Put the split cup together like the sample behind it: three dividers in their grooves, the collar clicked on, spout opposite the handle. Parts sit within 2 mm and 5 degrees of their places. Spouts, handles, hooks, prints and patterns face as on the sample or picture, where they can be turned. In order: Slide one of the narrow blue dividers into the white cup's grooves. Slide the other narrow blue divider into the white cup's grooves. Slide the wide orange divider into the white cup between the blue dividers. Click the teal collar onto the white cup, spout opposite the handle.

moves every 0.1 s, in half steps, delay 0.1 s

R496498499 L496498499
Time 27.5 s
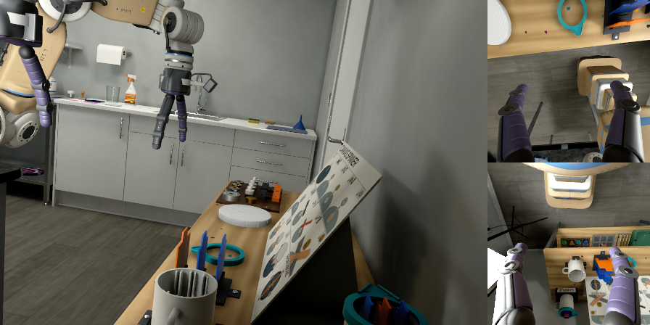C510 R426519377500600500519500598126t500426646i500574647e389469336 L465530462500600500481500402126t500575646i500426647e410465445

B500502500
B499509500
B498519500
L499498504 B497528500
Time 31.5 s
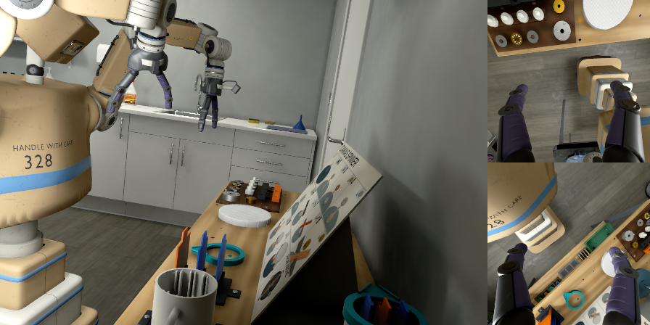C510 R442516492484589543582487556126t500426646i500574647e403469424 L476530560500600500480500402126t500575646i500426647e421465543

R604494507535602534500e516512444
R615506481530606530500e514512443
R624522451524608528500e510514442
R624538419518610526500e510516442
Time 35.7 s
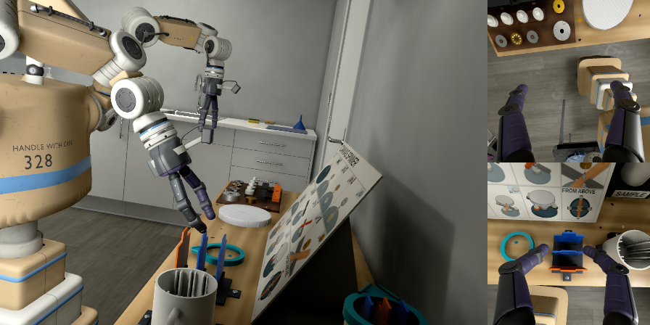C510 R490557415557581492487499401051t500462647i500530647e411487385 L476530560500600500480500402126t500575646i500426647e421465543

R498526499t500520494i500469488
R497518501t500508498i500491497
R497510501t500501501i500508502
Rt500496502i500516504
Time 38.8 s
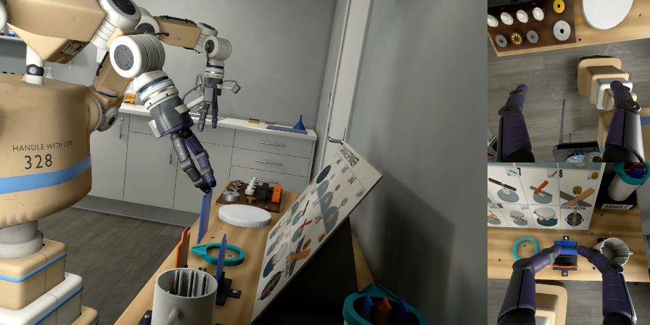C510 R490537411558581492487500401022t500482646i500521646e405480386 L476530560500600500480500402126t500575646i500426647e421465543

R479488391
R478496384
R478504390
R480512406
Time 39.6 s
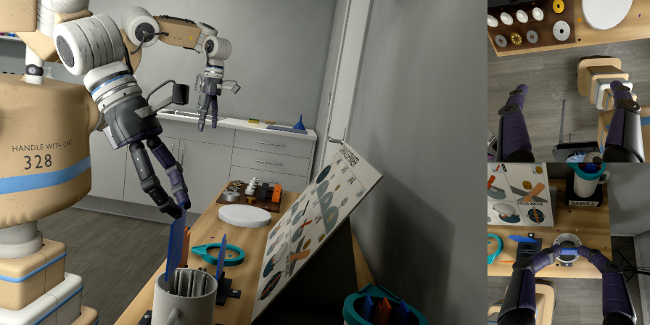C510 R484540378558581493487500401022t500482646i500521646e391487367 L476530560500600500480500402126t500575646i500426647e421465543

hold
hold
hold
R498502506
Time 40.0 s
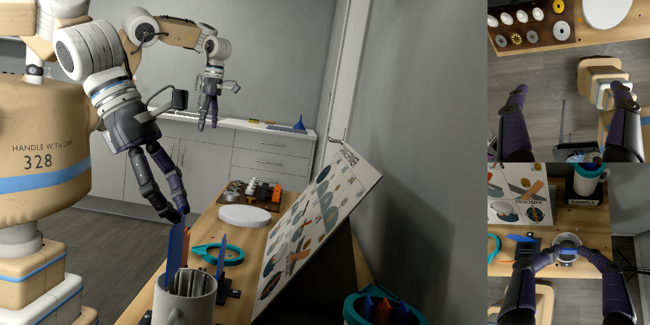C510 R483541378558581492487500401022t500482646i500521646e391488367 L476530560500600500480500402126t500575646i500426647e421465543

R497506509499498497500
R497510508
R496510505
R497512501
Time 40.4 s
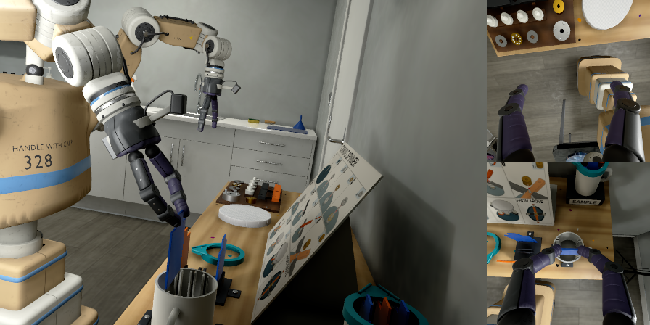C510 R483543379559580492488500401022t500482646i500521646e391489366 L476530560500600500480500402126t500575646i500426647e421465543

R497512501
R497508501
hold
hold
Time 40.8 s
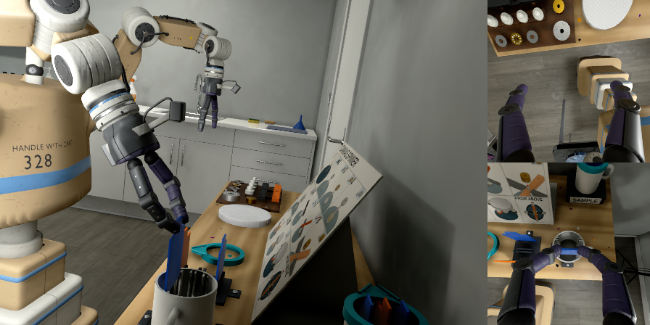C510 R483545379559580493488500401022t500482646i500521646e391490365 L476530560500600500480500402126t500575646i500426647e421465543

R497514501e504502501
R497532501e506508496
R497552501
R498564499
R498568499
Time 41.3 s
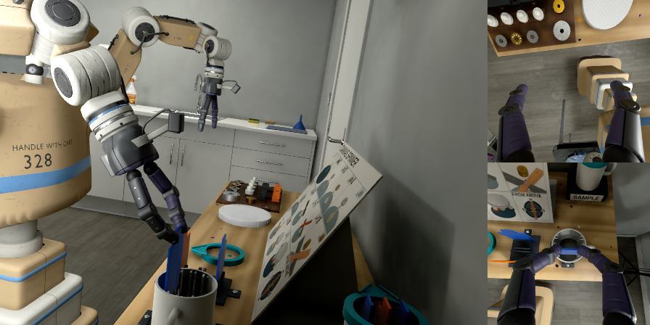C510 R483550379559580492488499401023t500481646i500521646e392491364 L476530560500600500480500402126t500575646i500426647e421465543

R498558499
R497546501e513534488
R496534501
R496520501
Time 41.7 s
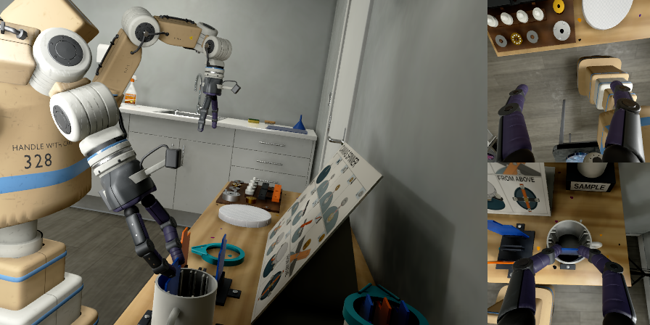C510 R483562379559580492488500401023t500481646i500521646e393497361 L476530560500600500480500402126t500575646i500426647e421465543

R497506501
R497500501
R498498499
hold
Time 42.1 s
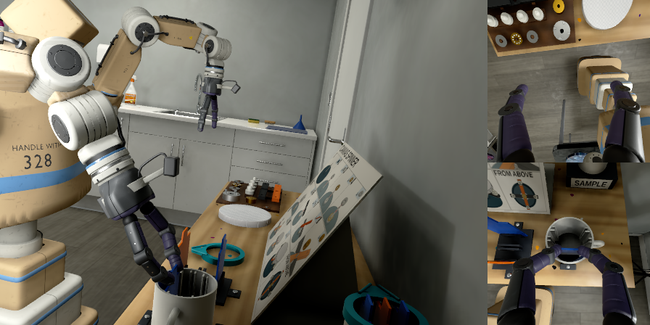C510 R483564379559580493488500401023t500482646i500521646e394499361 L476530560500600500480500402126t500575646i500426647e421465543

R497498501
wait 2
Rt500508497i500487496
R497496501t500503499i500496499
Rt500499500i500501500
R499492502t500497500i500503500
R499478502t500495500i500505500
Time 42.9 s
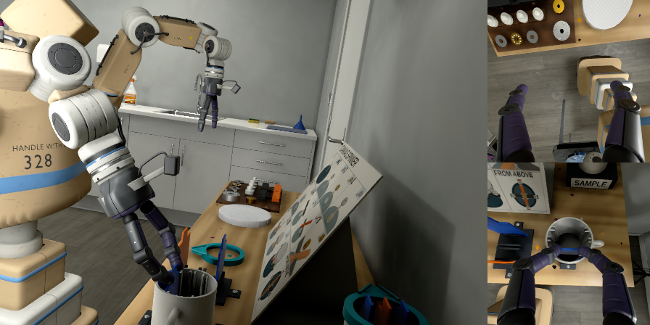C510 R483563379559580493488500401024t500481646i500522647e394499361 L476530560500600500480500402126t500575646i500426647e421465543

R500462506t500491500i500507500
R513458534t500493500i500504500
R527464567t500496500
R539478593
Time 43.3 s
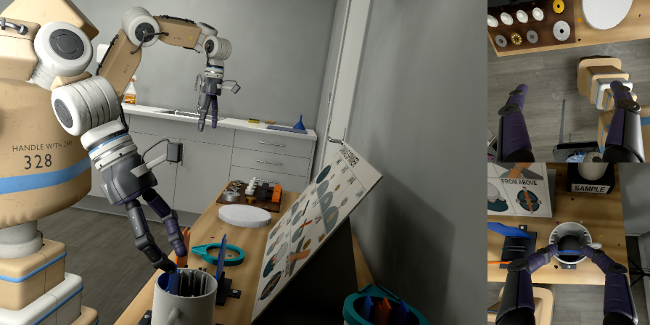C510 R484558381559580493488500401038t500473646i500528647e395496363 L475530559500600500480500402126t500575646i500426647e421465543

R544492603501500503500
R545500605
R542500602
R532500584
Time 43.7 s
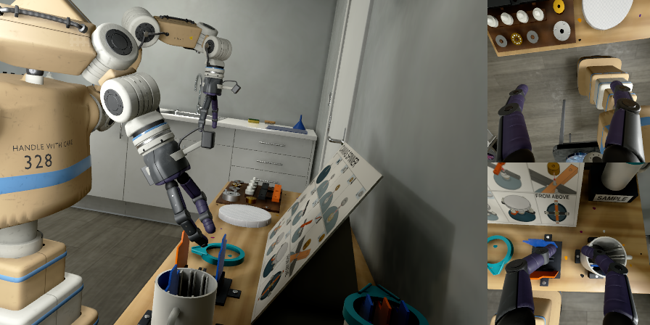C510 R493556401558581493488500401039t500472646i500528647e408491377 L476530560500600500480500402126t500575646i500426647e421465543

R520498556
R511498529
hold
hold
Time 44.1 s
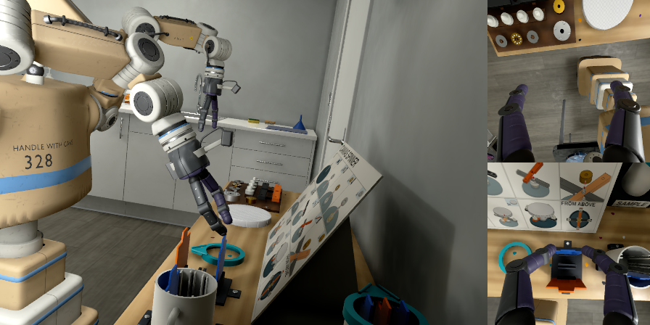C510 R499556414558581493488500401039t500472646i500528647e415491387 L476530560500600500480500402126t500575646i500426647e421465543

hold
hold
R498508499
R499520497
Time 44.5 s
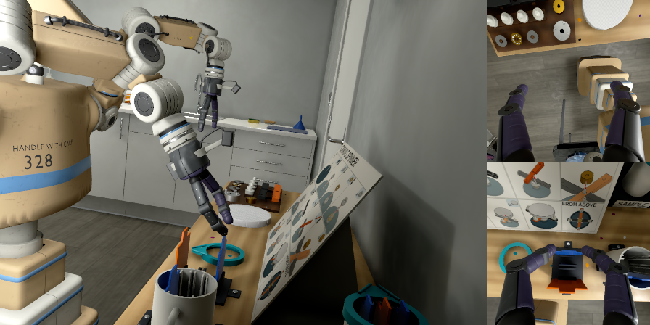C510 R499556414558581493488500401039t500472646i500528647e415491387 L476530560500600500480500402126t500575646i500426647e421465543

R497528497500502500500
R496526499
R496518499
R498508499
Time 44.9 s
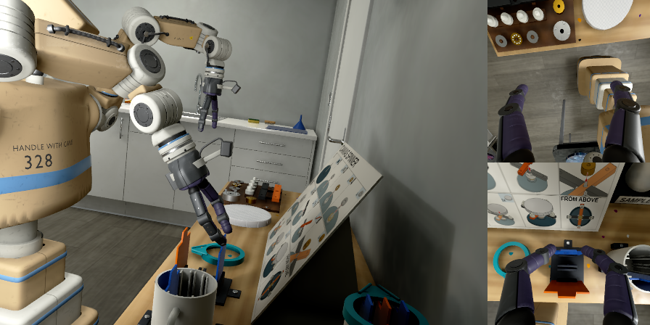C510 R499561413558581493487500401039t500472646i500528647e417493386 L476530560500600500480500402126t500575646i500426647e421465543

R498500499
hold
hold
Rt500512500i500488500
Rt500504499i500495499
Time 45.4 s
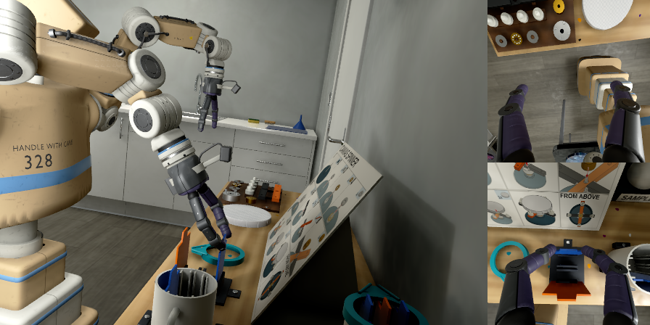C510 R499563413558581493487500401039t500472646i500528647e417494386 L476530560500600500480500402126t500575646i500426647e421465543

Rt500504500i500496500
Rt500503500i500499500
Rt500507499i500493499
Rt500510497i500486496
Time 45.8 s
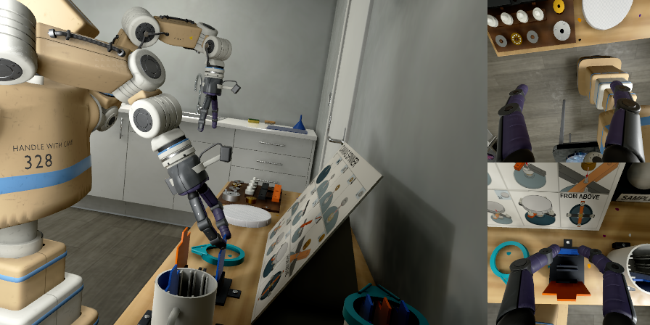C510 R499563413558581493487500401026t500479646i500522647e417494386 L476530560500600500480500402126t500575646i500426647e421465543

Rt500511496i500482494
hold
R497490501t500511496
R497476501
R497448501e489474513
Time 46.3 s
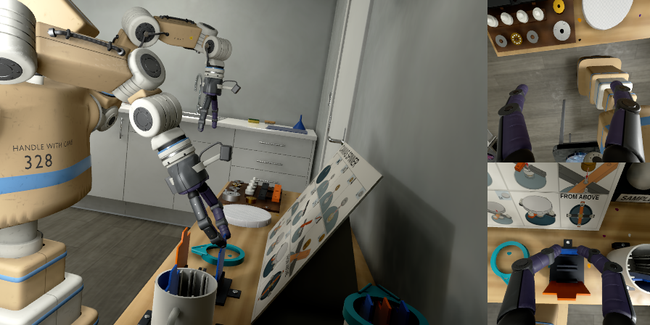C510 R499562413558581493487500401022t500481646i500520646e417494386 L476530560500600500480500402126t500575646i500426647e421465543

R498420499
R497398497
R496390494
R492404469
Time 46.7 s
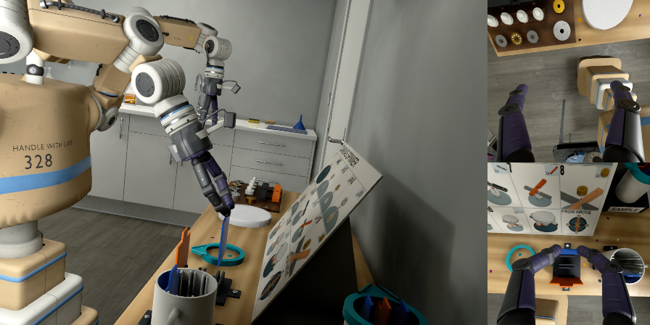C510 R499546413558581493487500401022t500481646i500520646e413487389 L476530560500600500480500402126t500575646i500426647e421465543

R488436432
R484470401
R481490387
R481500387500498500500
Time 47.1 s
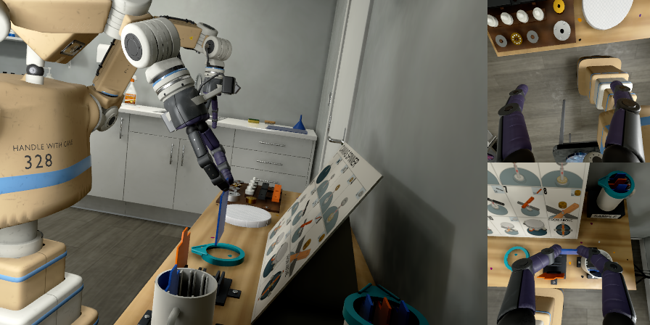C510 R497534398558581493487500401022t500481646i500520646e407483385 L476530560500600500480500402126t500575646i500426647e421465543

R481506393
R485516418
R490528452
R495530483
